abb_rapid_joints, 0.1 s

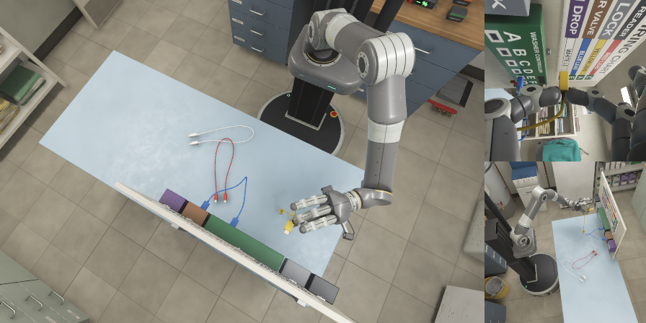R joints -35 47 5 98 114 -114 3, 706 164 342, 73 -68 12, -9 8 99, 5, tips 0 -18 158, 30 94 176, 0 11 160, -30 94 176. Torso joints 790. Base. Camera 822 112 1162, -25 -19 -95, -46 88 -6
MoveAbsJ [-34.7,47.5,4.6,98.0,114.4,-114.4,3.3], vmax, fine, tool0;
g_MoveTo 5.4;
Set_thumb [0.0,-17.6,158.1];
Set_index [30.3,94.1,176.5];
Set_middle [0.0,11.1,160.5];
Set_ring [-30.3,94.3,176.0];
Set_torso [789.8];
Set_base [0.0,0.0,0.0];

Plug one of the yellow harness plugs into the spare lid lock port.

MoveAbsJ [-34.9,48.0,4.4,97.1,114.4,-114.7,3.1], vmax, fine, tool0;
g_MoveTo 0.0;
Set_thumb [0.0,-13.5,155.7];
Set_index [30.3,98.3,174.4];
Set_middle [0.0,5.6,157.9];
Set_ring [-30.3,98.4,174.5];
Set_base [0.1,0.0,0.0];
